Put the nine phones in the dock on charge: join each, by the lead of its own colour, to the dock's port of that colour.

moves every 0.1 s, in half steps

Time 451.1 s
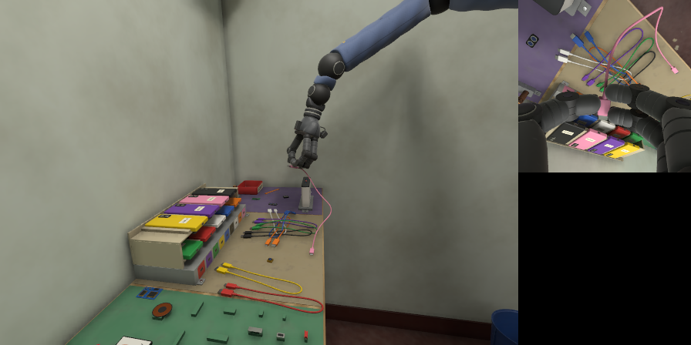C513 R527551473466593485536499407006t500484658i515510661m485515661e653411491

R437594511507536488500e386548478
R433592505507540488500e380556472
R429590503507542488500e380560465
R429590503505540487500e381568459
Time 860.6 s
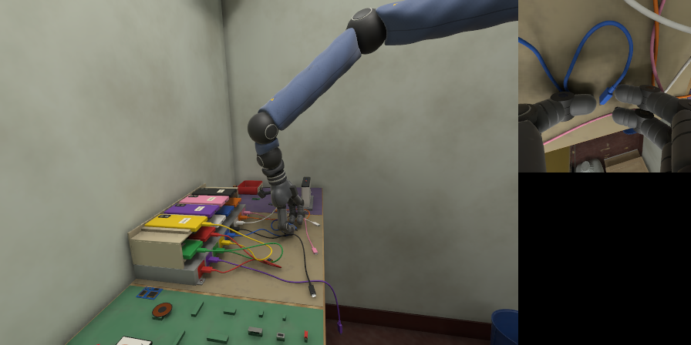C513 R524596450528595511540477589020t500478658i515521660m485520661e583445459

R499498497500500500500
R499486497i500499500
R503472499499500502500
R505460498489500511500t500501500e546490545
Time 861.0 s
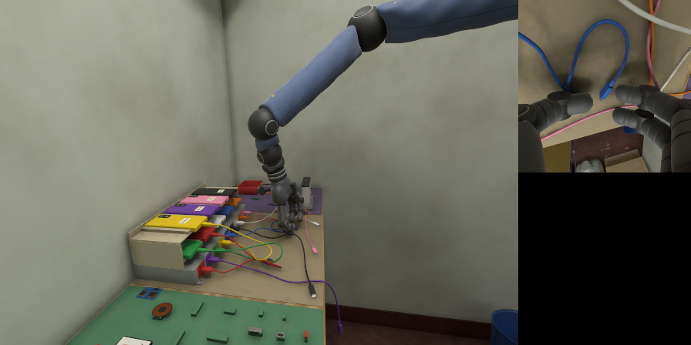C513 R524592450527596510540480589023t500475660i515520660m485521660e584443460

R507452499480500518500t500503499e583500578
R511452500477500519500e589500578
R509460499478500517500
R503476497487500510500t500501500
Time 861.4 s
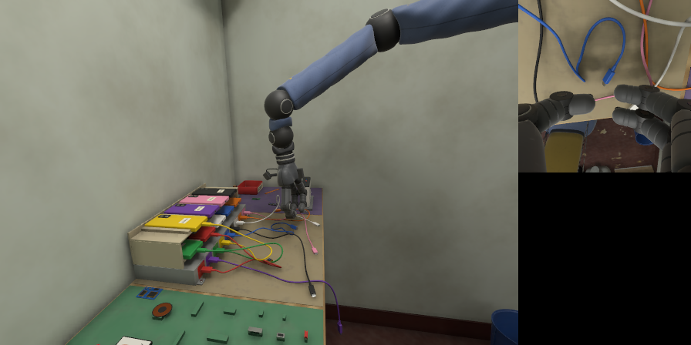C513 R525583450514599495542499591020t500478659i515520660m485521660e602441476

R500492496t500501500
hold
hold
R503496499499500502500
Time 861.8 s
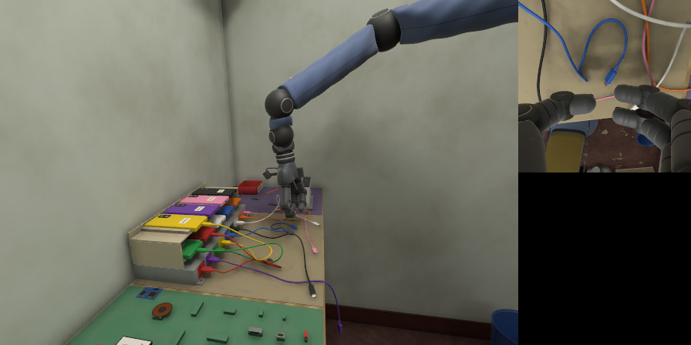C513 R525583450513599495542499591020t500478659i515520660m485521660e604440477

hold
R500502500502508501500t500501499i500499499m500499499
R492510499504520502500t500504498i500497498m500497498
R485516500507530503500t500501500i500499500m500499500
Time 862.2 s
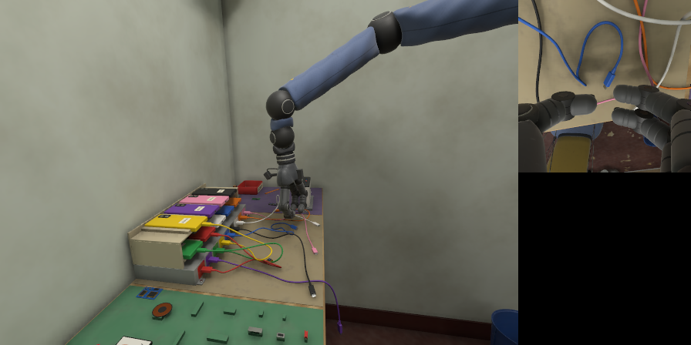C513 R524585451511599495551498586016t500480658i515518659m485519659e604442477

R482520501510538502500t500503499i500497499m500497499
R481520503510540502500t500505497i500495498m500495498
R482522501510540502500t500500501i500500501m500500501
R487522501509530504500t500502500i500499500m500498500
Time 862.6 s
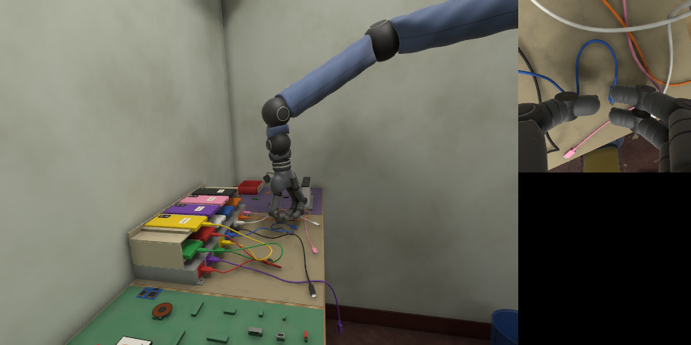C513 R519590452510600499574494567011t500483657i515516659m485517659e602448476

R494524500506516502500t500499501i500501501m500501501
R498518499502508501500t500499501i500501501m500500501
R499506497
hold
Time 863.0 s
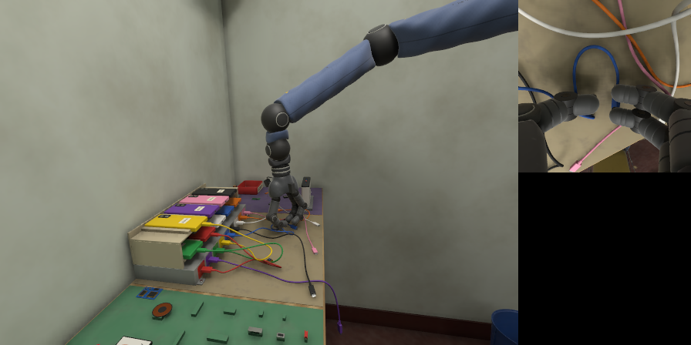C513 R518594452509600500578493563013t500482658i515517660m485517660e601452475

hold
hold
hold
R501504498
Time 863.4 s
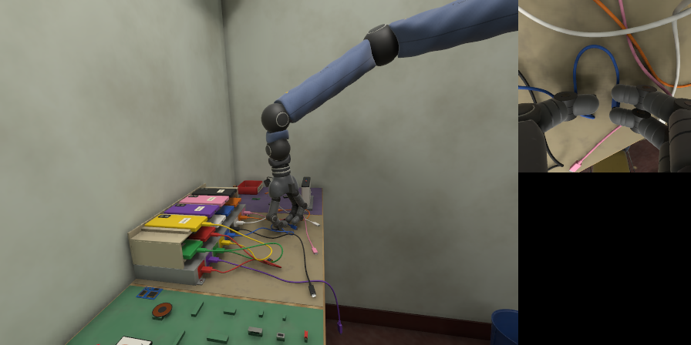C513 R518594452509600500577493563013t500482658i515517660m485517660e601452475

R503510499
R506508500
R507504503
R511504505
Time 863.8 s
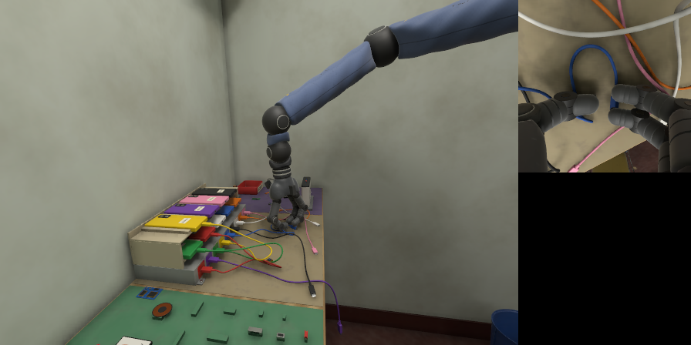C513 R519596453509600500577493563012t500482658i515517660m485515658e601453475

R511506505
R511508505m500503502
R509510504m500503503
R506506502
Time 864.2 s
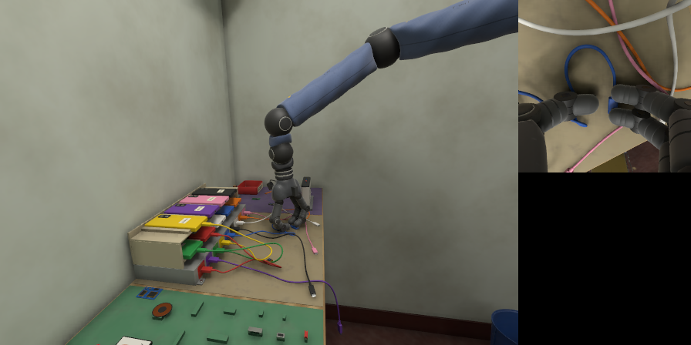C513 R521597454509600500577493563012t500482658i515516659m485516659e603453476

R504504502
hold
hold
R506504502i500502502m500503503
hold
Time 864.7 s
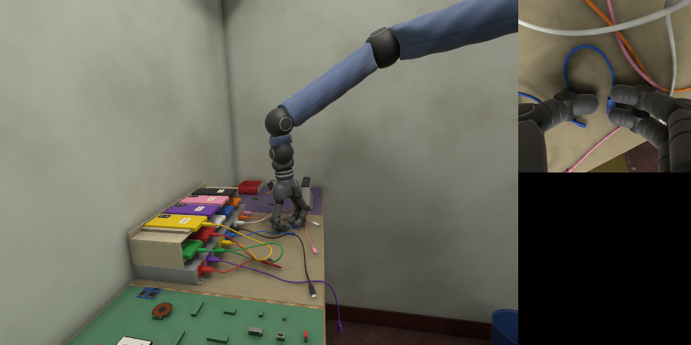C513 R521597454509600500577493563011t500482658i515515659m485515659e603454476

R507502503i500503503m500504504
R507502503
Rm500505504
R506504500i500501500m500506504
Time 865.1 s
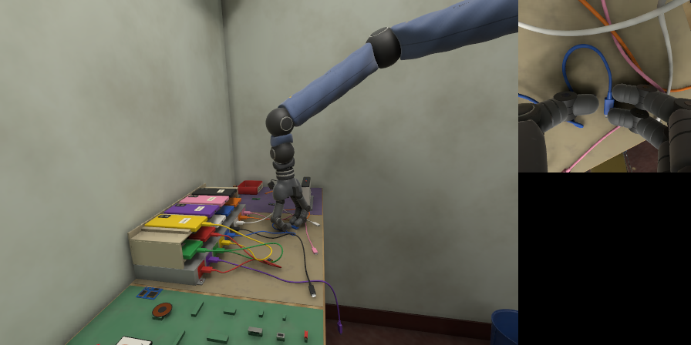C513 R522597455509600500577493563012t500482658i515518661m485515659e604453477

Ri500499499
R504502500t500500501m500507505
Rm500508505
Rm500507505
hold
Rm500506506
Rt500505500i500495500m500500504
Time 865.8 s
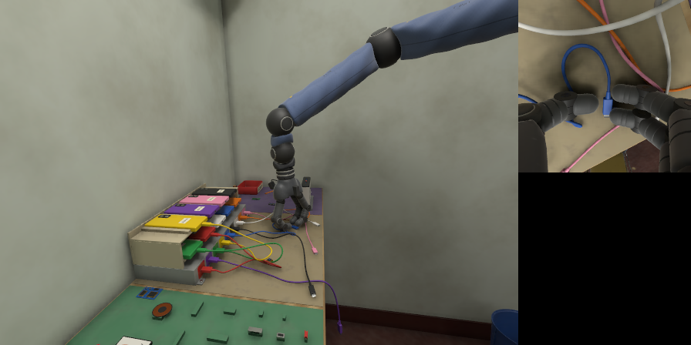C513 R522597455509600500577493563013t500481659i515517660m485517659e604453477

Rt500506500m500497502
Rt500505499i500495500m500496501
Rt500505499i500494500m500496501
Rm500496501
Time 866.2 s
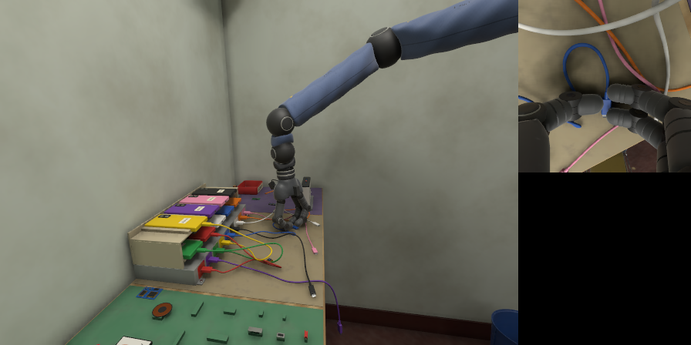C513 R523597455509600500577493563002t500487659i515512661m485512658e604453477

Rt500504500i500499500m500497502
Rt500498500m500497502
Ri500500498m500497502
Ri500499498m500497502
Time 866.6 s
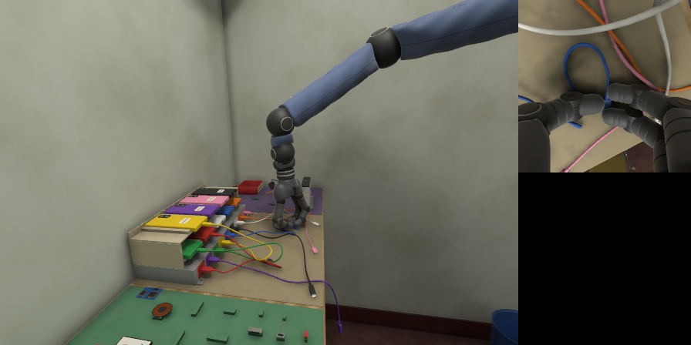C513 R522598455509600500577493563000t500487659i515512661m485507658e604453477

Rm500498503
Rm500498503
Rt500501500m500501503
Rt500502499i500498499m500503502
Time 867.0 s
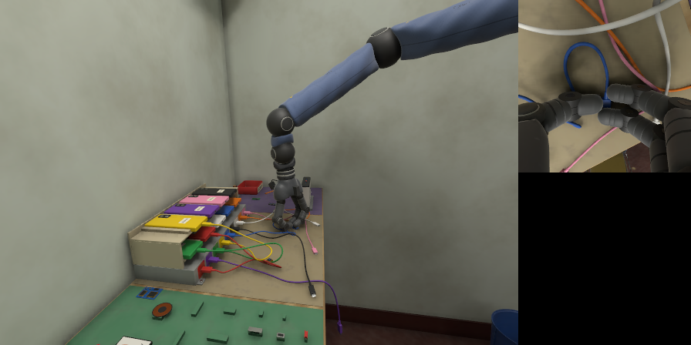C513 R523598455509600500577493563000t500486659i515512660m485503658e604453477

hold
Rt500502499m500503502
hold
Rt500500499i500499500m500505503
Rt500498500i500501500m500508503
Rt500496501i500503500m500511503
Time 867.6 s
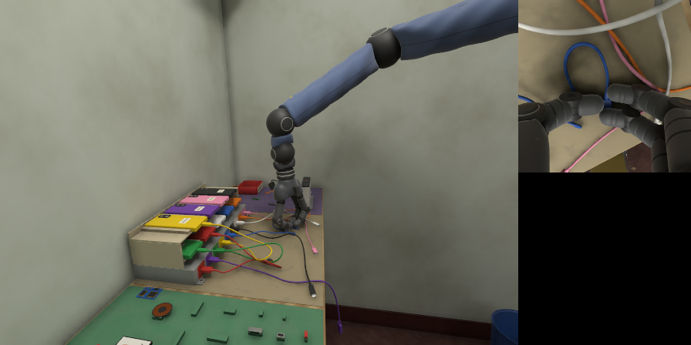C513 R522598455509600500577493563000t500487658i515512661m485506657e604454477

Rm500511503
Rm500510504
R503500499t500499500m500509504
Rm500509505
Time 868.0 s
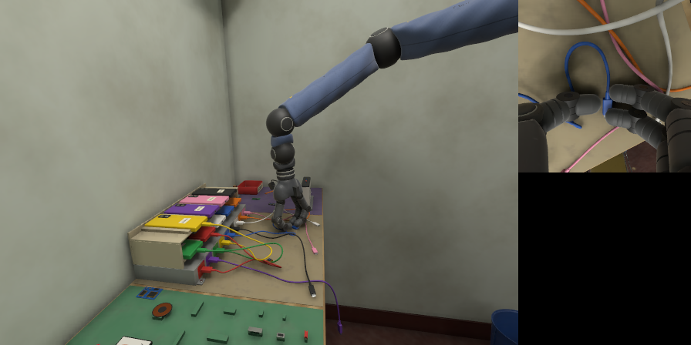C513 R522598455509600500577493563007t500484659i515515660m485513658e604454477

hold
Rm500508505
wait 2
Rm500506506
hold
Rm500504506
R503506499503500499500
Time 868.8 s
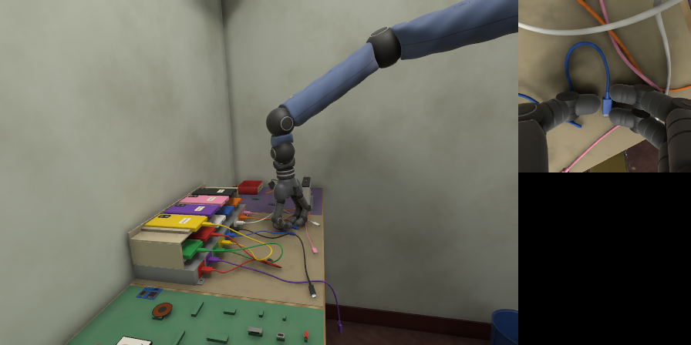C513 R522597455509600500577493563009t500484659i515515660m485516659e604453477

R503508499507500494500
R500510500507500494500
R500510500m500505506
R504510502
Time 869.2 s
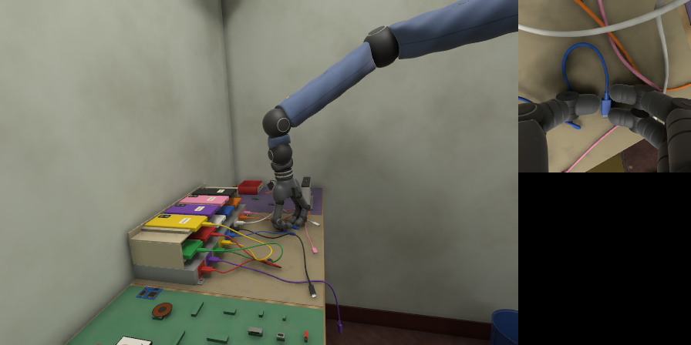C513 R522597456512599503577488563008t500484659i515515660m485515659e601453475

R506510502498500504500
R504510500494500508500m500506507
R504510500491500511500
R503510499491500511500m500507508
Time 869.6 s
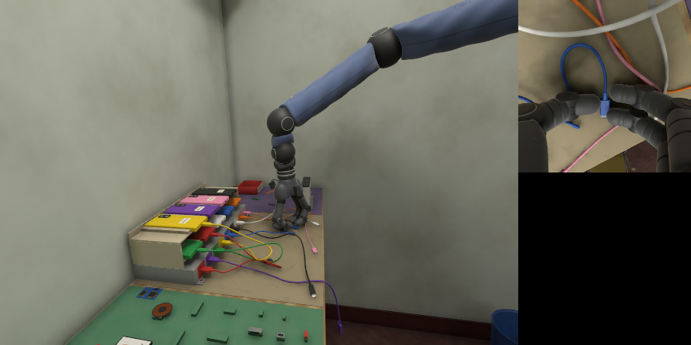C513 R523597456508600499577495563008t500484659i515515660m485513658e606454478

Rm500508508
R502510496
Rm500509509
Rm500509509
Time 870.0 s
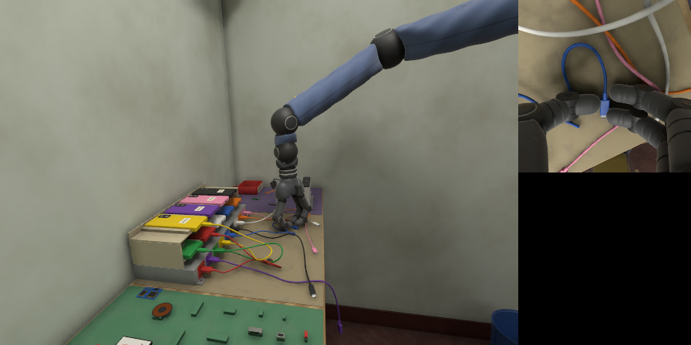C513 R523597456505600497578498563008t500484659i515515660m485513658e608454479

R502510496503500499500m500510509
R502510496507500494500
R502508496508500492500
R502506496507500494500m500511509
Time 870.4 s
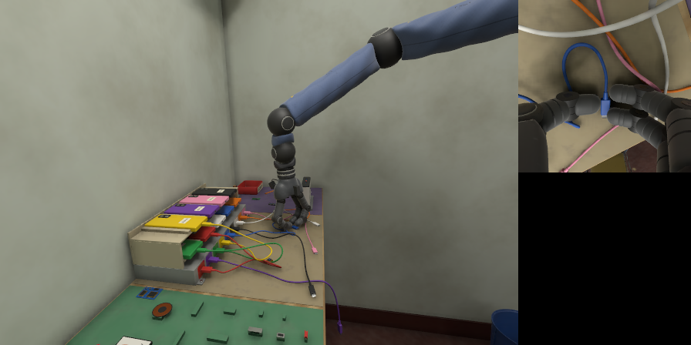C513 R523597456509600500577493563008t500484659i515515660m485514659e604454477

R503506499506500496500
hold
Rm500510508
R504508500500500500500
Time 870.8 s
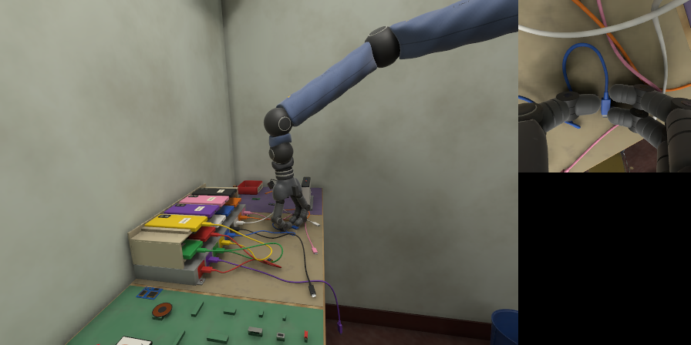C513 R522597456511599502577490563008t500484659i515515660m485514660e602453476

hold
hold
R504506500
R504504502
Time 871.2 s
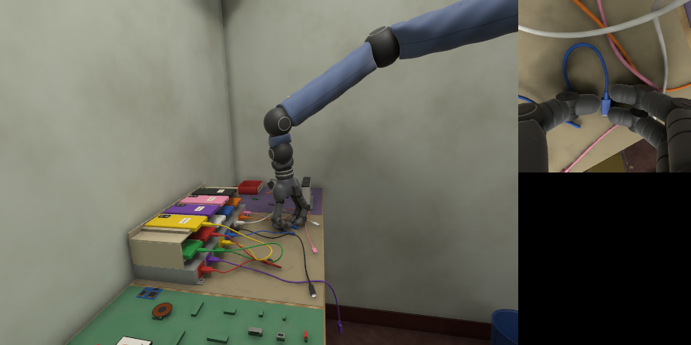C513 R522597456511599502577490563008t500484659i515515660m485515661e602453476

Rm500511507
hold
R503508497498500506500m500501500e507504505
R502506496494500508500m500497498e518506514
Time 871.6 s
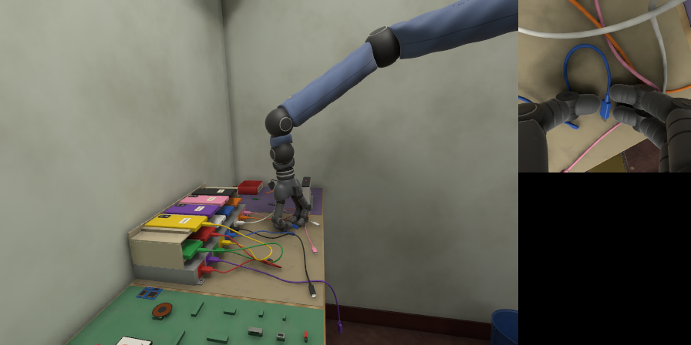C513 R523598456510600501577492563012t500484659i515515660m485521665e603453476

R502506496494500508500m500495497
R500504496494500508500m500494498
Ri500499500m500497498
Rt500502499i500497499m500496498
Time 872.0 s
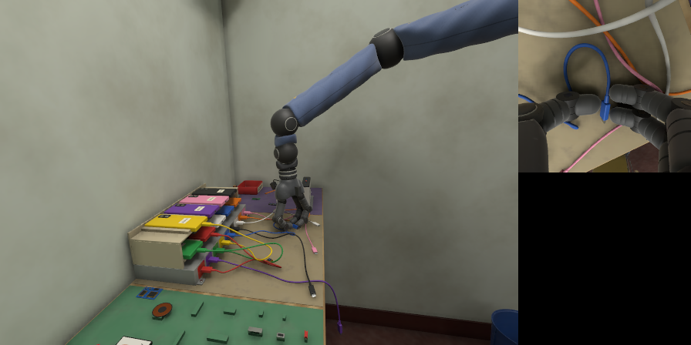C513 R523598456505600498578497563009t500484658i515514660m485517661e607453479

Rt500504497i500495498m500496497
Rt500504497m500496497
hold
Rt500500501i500500501m500500501
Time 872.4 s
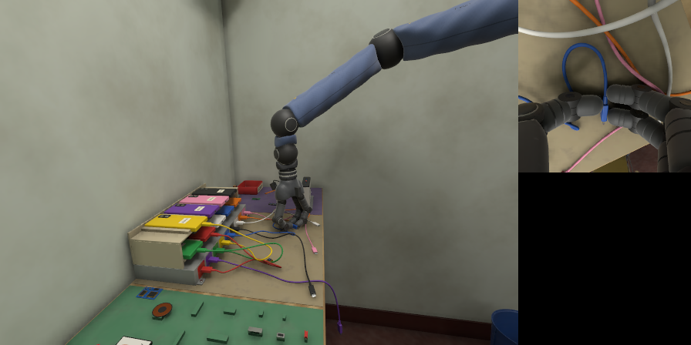C513 R523599456505600498578497563003t500487656i515511658m485514658e607454479

Rm500501501
R500490496
R500482496
R500478496500500489500
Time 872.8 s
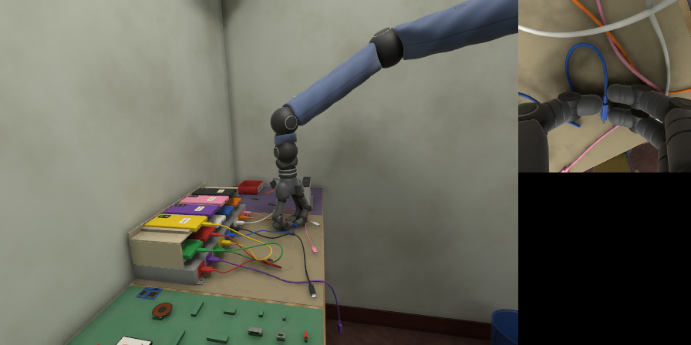C513 R523597456506600497578497563005t500486658i515512659m485515659e608453479

R500482496502500479500
R498488495502500484500t500499501
R498494495502500494500i500500501
hold
